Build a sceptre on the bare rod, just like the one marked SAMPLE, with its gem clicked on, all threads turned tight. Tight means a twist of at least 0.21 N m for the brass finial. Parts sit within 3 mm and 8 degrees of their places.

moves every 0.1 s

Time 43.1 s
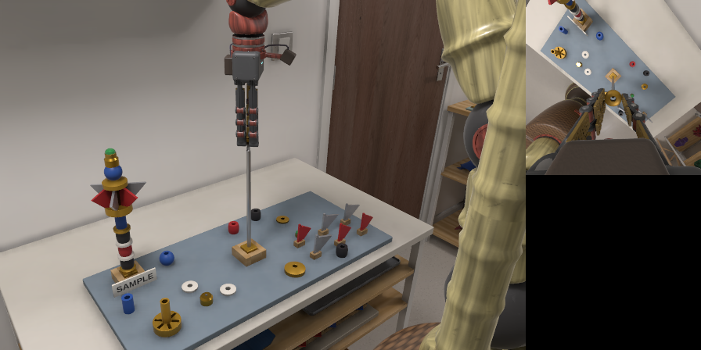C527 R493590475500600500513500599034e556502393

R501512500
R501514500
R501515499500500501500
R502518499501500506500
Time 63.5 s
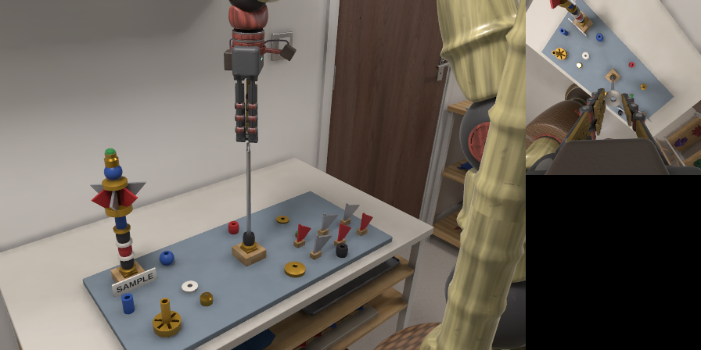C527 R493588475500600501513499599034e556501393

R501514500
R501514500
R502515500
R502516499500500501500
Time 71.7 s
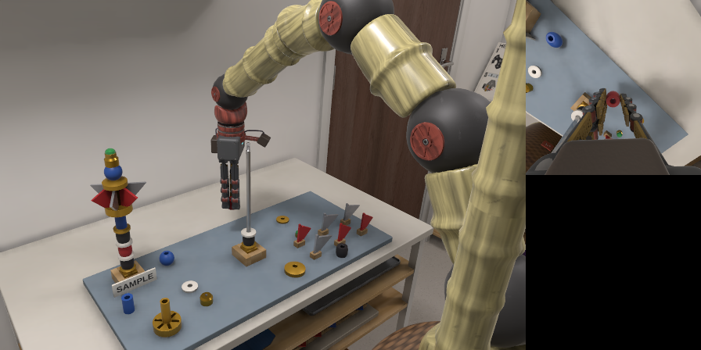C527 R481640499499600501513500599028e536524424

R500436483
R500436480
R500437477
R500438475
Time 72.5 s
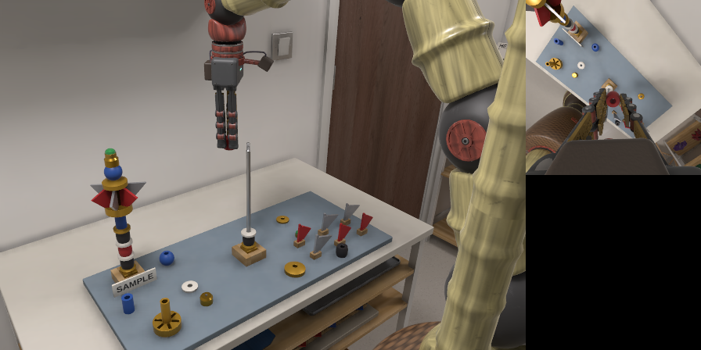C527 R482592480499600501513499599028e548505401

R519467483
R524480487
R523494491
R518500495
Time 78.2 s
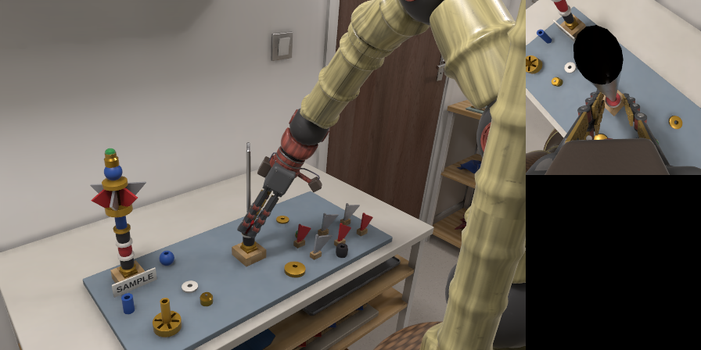C527 R493646475455589506513500599038e558511405

R521488495
R529483489500500499500
R530484482499500497500
R516491474499500494500
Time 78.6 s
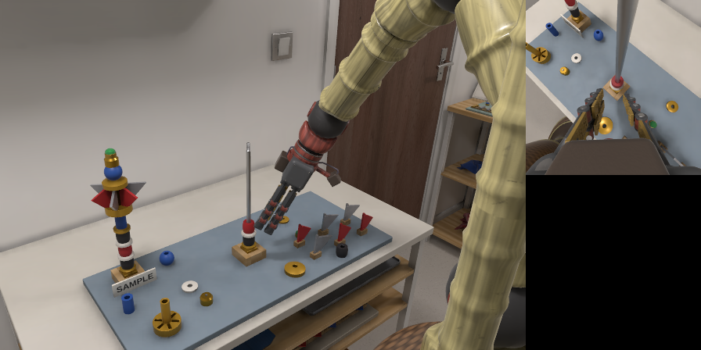C527 R504640470457590506514500599042e564507398

R498500469499500492500
R475507466498500489500
R458511467498500486500
R446512471498499485500
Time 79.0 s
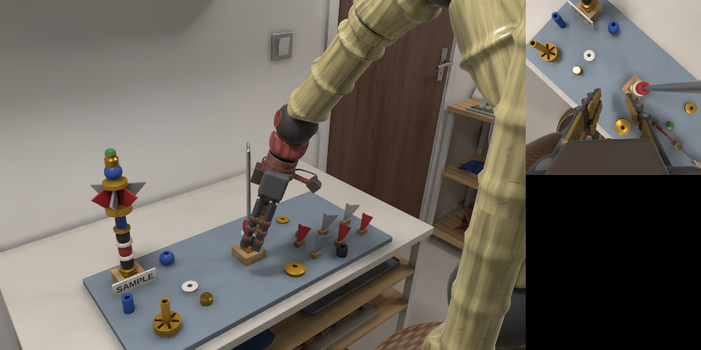C527 R493644457473596504514500599049e558505393

R442513475498499486500
R443512479497500487500
R447513481497501488500
R455513484498500490500
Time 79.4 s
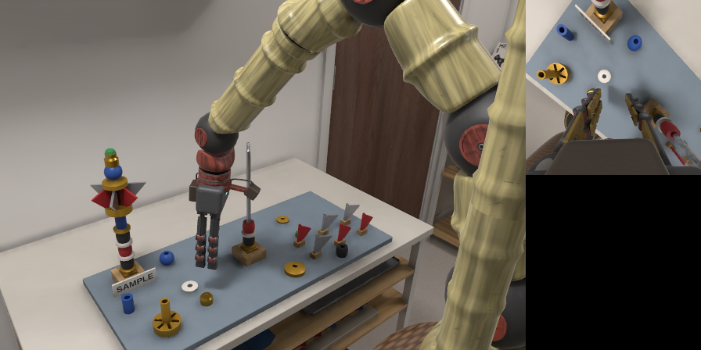C527 R469650449493600501514500599049e538511398

R464515487499500492500
R477514492499500495500
R488513495
R496507498
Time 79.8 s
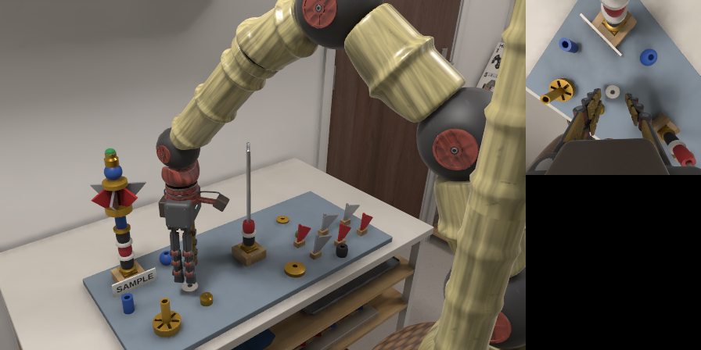C527 R460656446501600500513500599049e526518400

R500501499500500501500
hold
hold
hold
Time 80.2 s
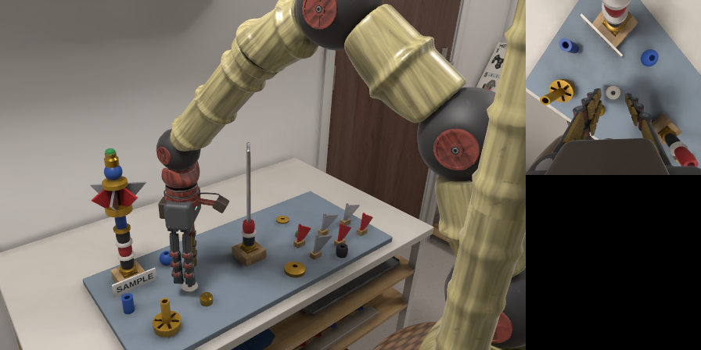C527 R460656446500600500513500599049e525518400

R501509499
R502519499
R503524499
R502518500
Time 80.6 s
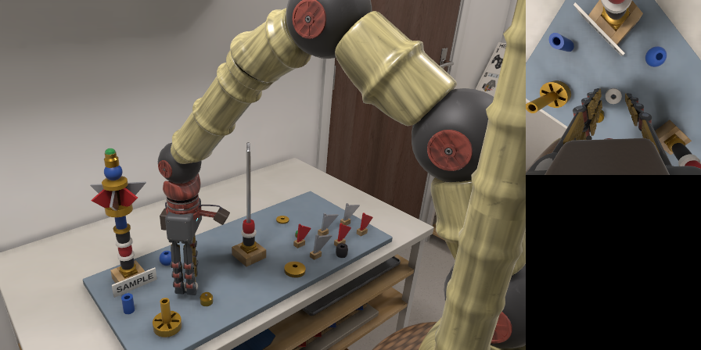C527 R460664446500600500513500599049e523521402

R502509499
hold
hold
hold
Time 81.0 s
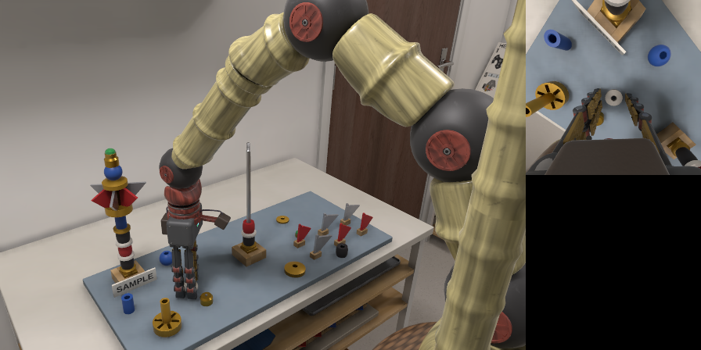C527 R461665445500600500513500599049e522522403

R501499500500500500482
hold
R501498500
hold
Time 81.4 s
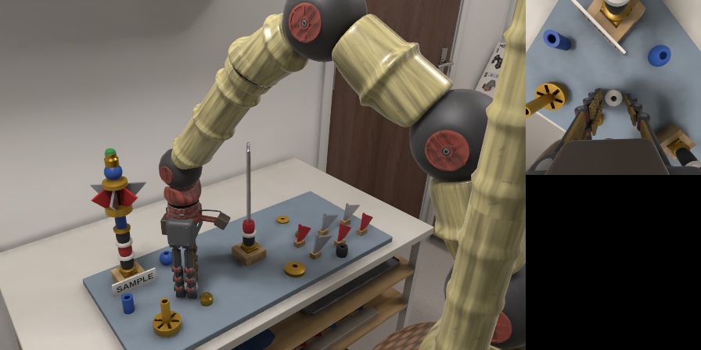C527 R460666445500600500513500599042e522522403

hold
hold
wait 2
R501487500
R502474501
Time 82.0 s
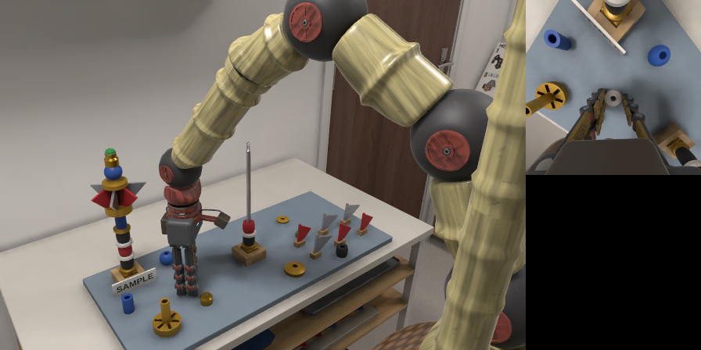C527 R460664445500600500513500599034e522522403

R505457504
R509447506
R511439511
R515437513
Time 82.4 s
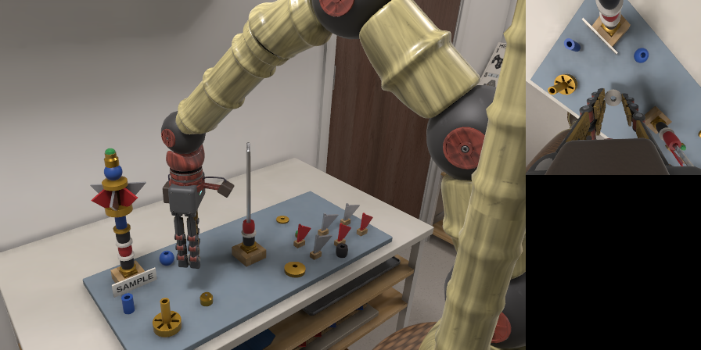C527 R463645448500600500513500599034e532513398

R518437517
R521438519
R522439521
R524440522
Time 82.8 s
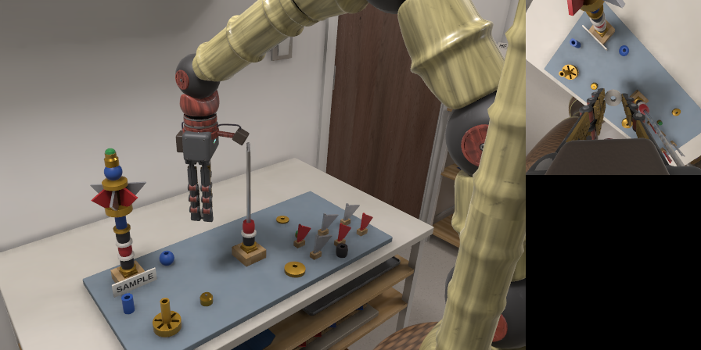C527 R471620455499600500513500599034e543505394

R525442523
R526443524
R527446525
R528451525
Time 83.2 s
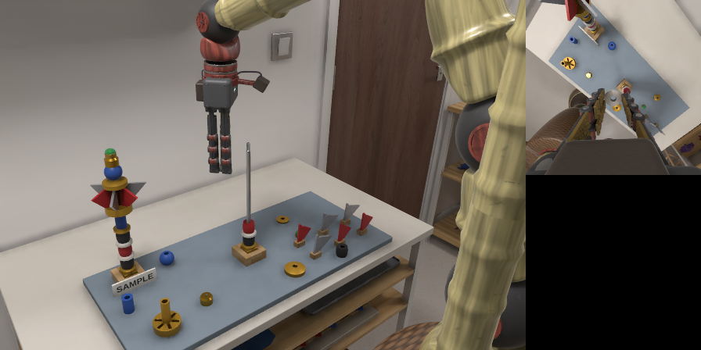C527 R481597464499600500513500599034e552501391

R528462525
R526475523
R521490518
R515500513
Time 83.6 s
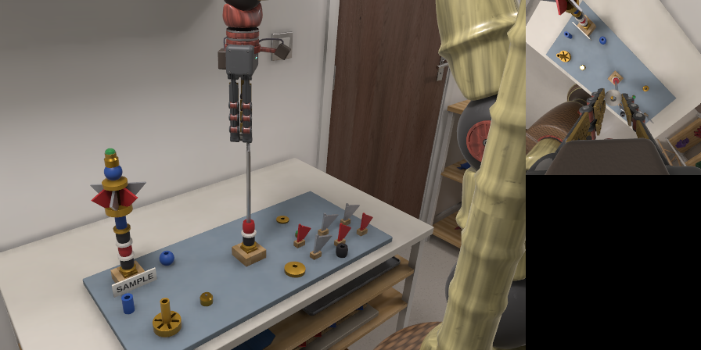C527 R491586473499600500513500599034e555500393

R509502507
R504500502
hold
hold
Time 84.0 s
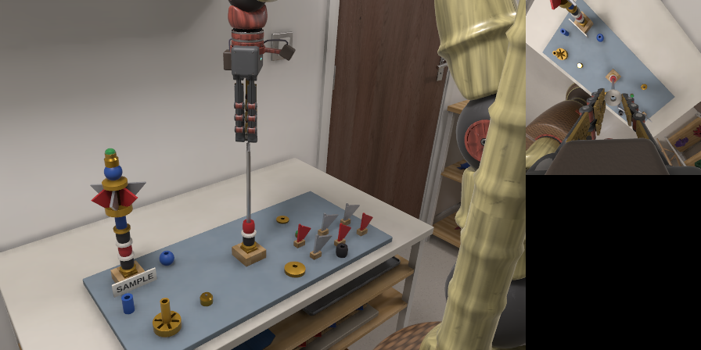C527 R492587475500600500513500599034e556500393

hold
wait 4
R503499499
hold
R502498500
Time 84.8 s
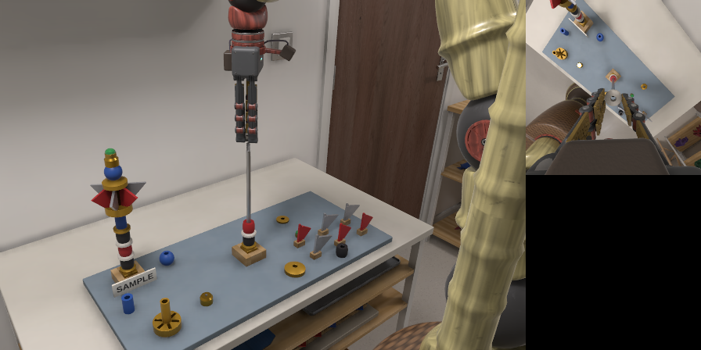C527 R493588475500600500513500599034e556500393

R501498500
R501499500
R502505500
R502510500
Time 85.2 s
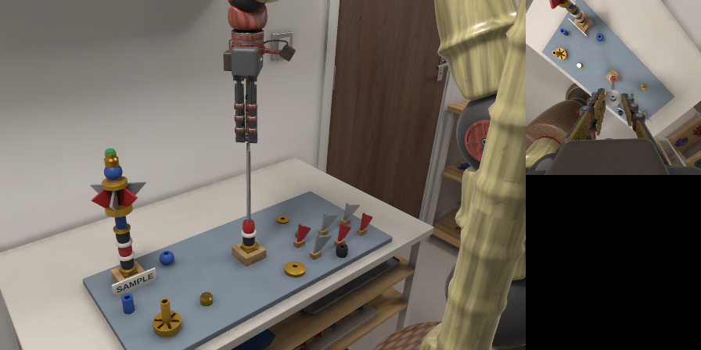C527 R493588475500600500513500599034e556500394

R502513500
R501513500
R501515499
R502517499500500502500
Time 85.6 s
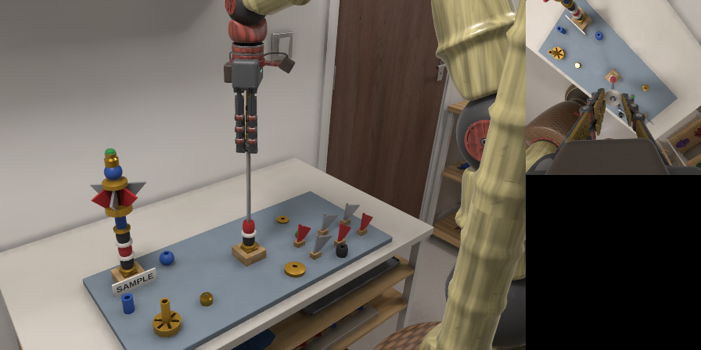C527 R493595475500600500513500599034e555501395

R503519499501500508500
R504520500502500514500
R505518499503500518500
R505516499503500520500
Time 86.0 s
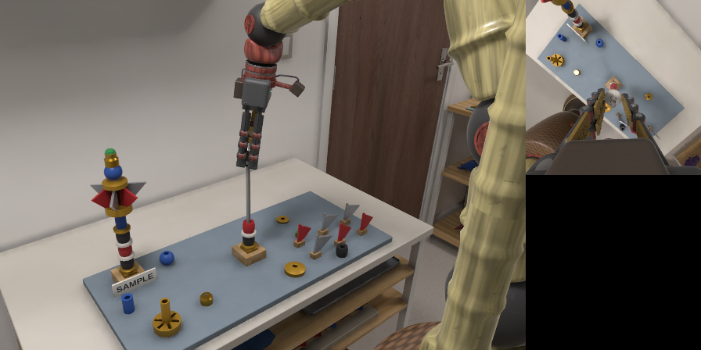C527 R493604475484599502513501599034e559500392

R504516499503500521500
R505519500503501520500
R504526500503501515500
R503533500502500509500
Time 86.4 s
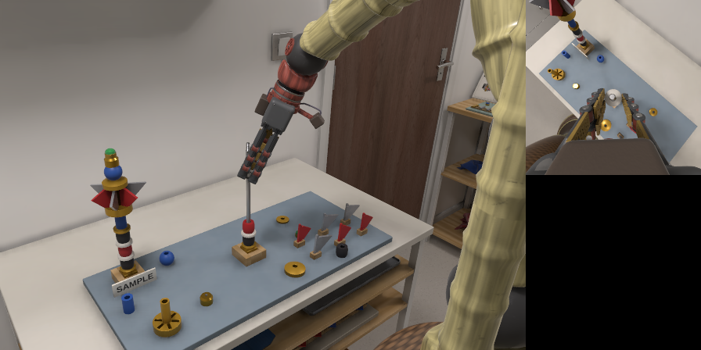C527 R494612475459591506514500599034e565500390

R502541499501500504500
R501545499
R501545499
R501542499
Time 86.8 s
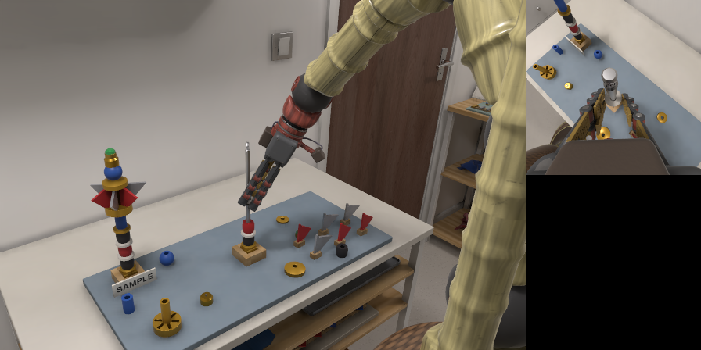C527 R494630475455589506514500599034e562505397

R501532499
R501522498
R501510499
hold
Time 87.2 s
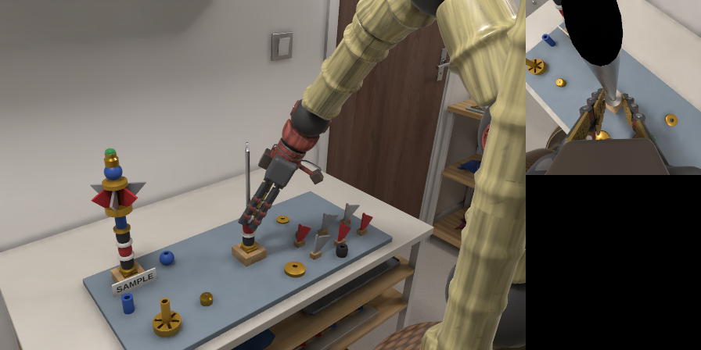C527 R494641475455589506514500599034e559508402

hold
hold
hold
hold
R500498499
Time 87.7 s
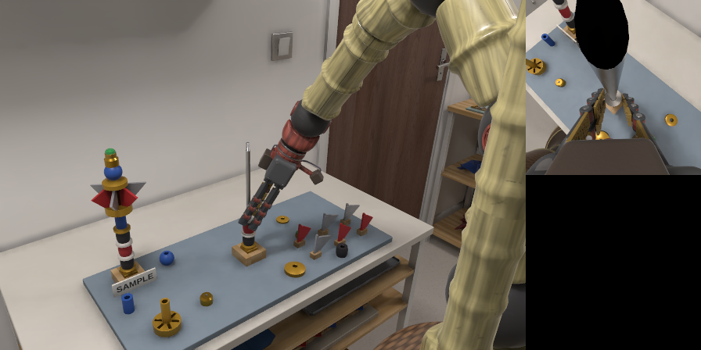C527 R494641475455589506514500599034e559508402

hold
hold
hold
R500498500500500500510
hold
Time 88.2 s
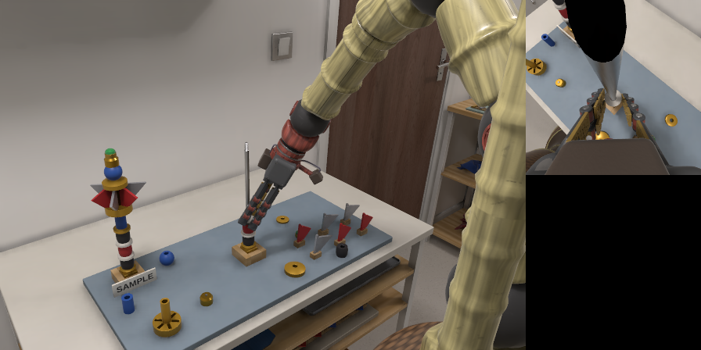C527 R494641475455589506514500599034e559508402

hold
hold
hold
hold
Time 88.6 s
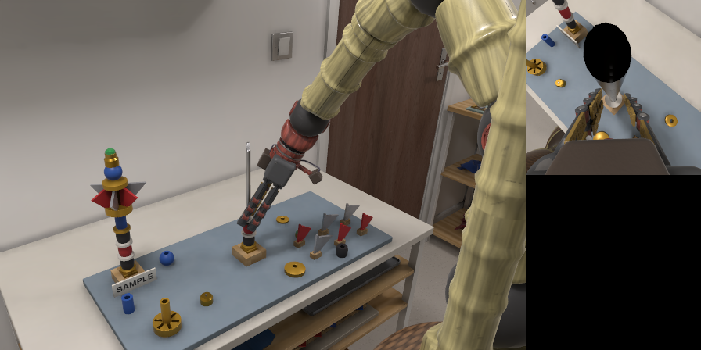C527 R493641475455589506514500599044e559508402

hold
hold
hold
hold
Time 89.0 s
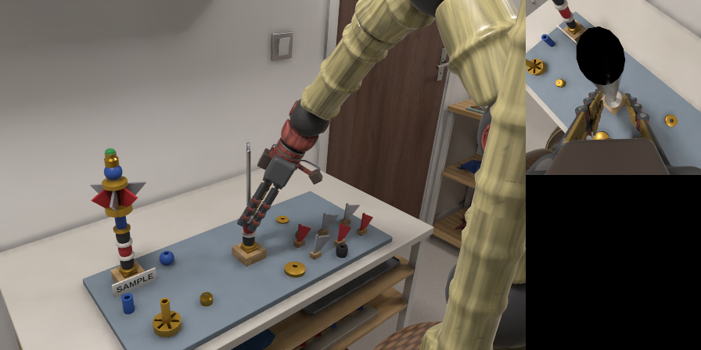C527 R493641475455589506514500599044e559508402

R511496498500501500500
R522493498500503498500
R537492499499508495500
R547494500498513492500
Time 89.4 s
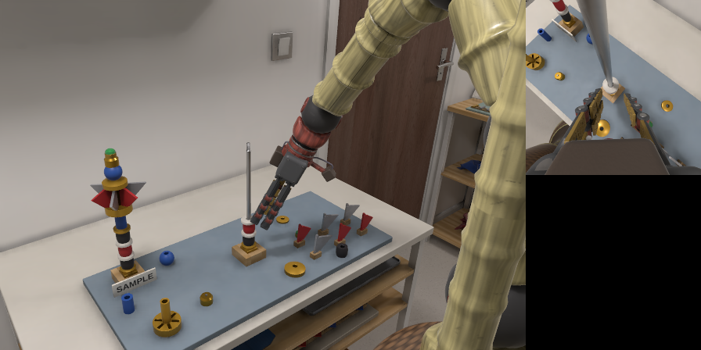C527 R504639475460591509521500598044e562506399

R556498502496518489500
R561502503495522486500
R563506504493524484500
R562510504492525484500
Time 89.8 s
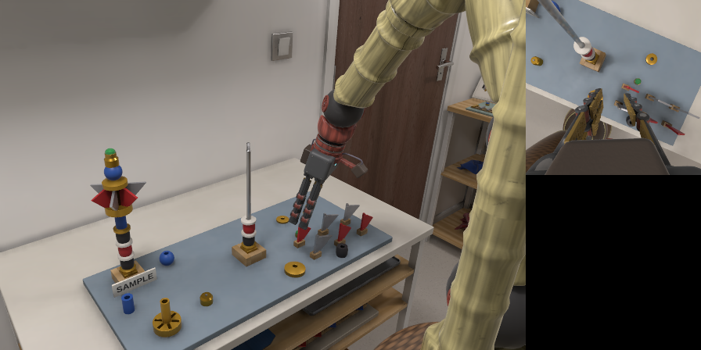C527 R528641476480598510550501587044e567503396

R558515504491524485500
R552519503491521487500
R540524502493516490500
R528526501495512493500
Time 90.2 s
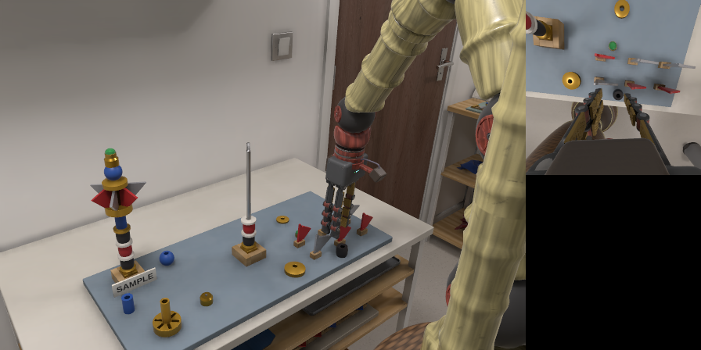C527 R547649478497600502571501570044e568505404

R515523499497507496500
R507517499499503497500
R502509499
hold
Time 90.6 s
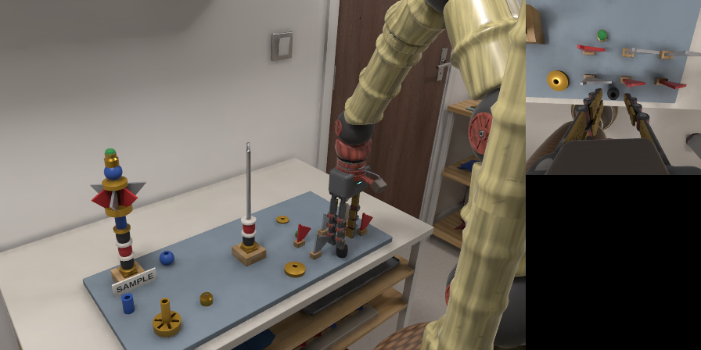C527 R550656478500600500574500567044e567509410

hold
hold
hold
R501508499
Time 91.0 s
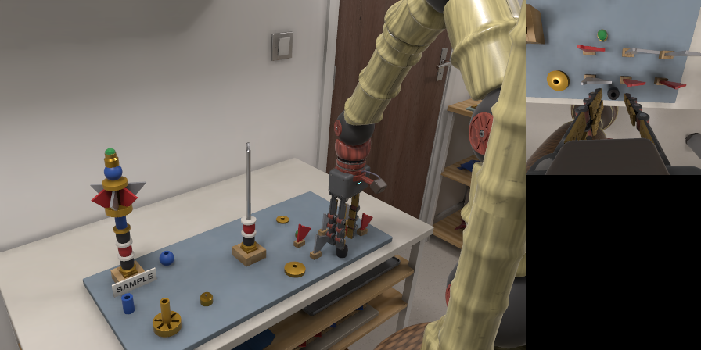C527 R550656478500600500574500567044e567509410

R501517499
R501520499
R500515500
R500507499
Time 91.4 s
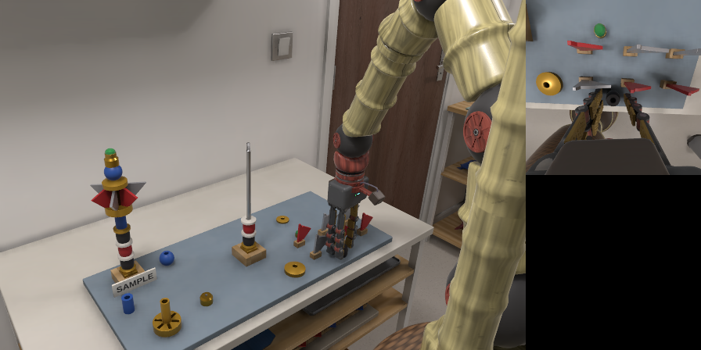C527 R550664478500600500574500567044e566512415

hold
hold
hold
R500499500500500501481
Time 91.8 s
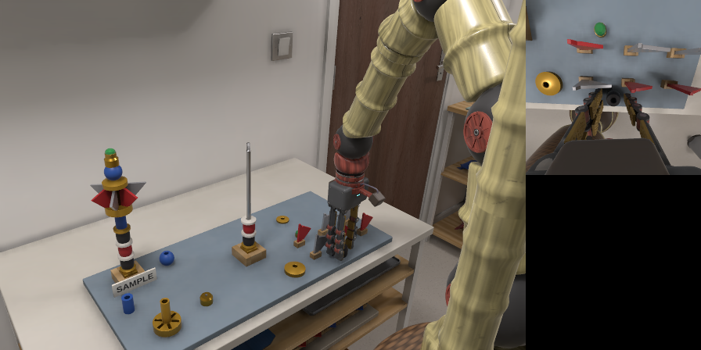C527 R550664478500600500574500567044e566512415

hold
R501499499
hold
hold
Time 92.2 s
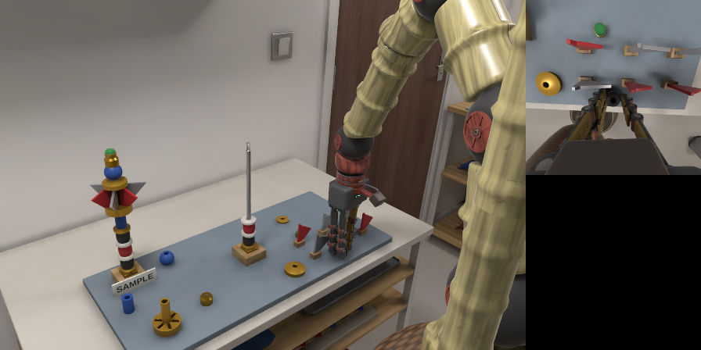C527 R550664478500600500574500567028e566512416

hold
hold
hold
R500488499
R499475499
